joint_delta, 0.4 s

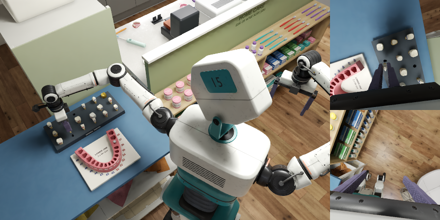R joints 131 35 -103 97 -56 98 -120, 412 -155 293, 0 0 -100, 0 -100 0, 128. L joints 111 70 73 75 83 88 4, -108 725 106, -1 1 -100, 49 87 0, 16. Torso joints 386. Base. Camera -471 -140 1235, 50 35 -79, 54 -84 -4

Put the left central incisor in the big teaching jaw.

R499501499503499498501500 L465457445635506576435484 T502
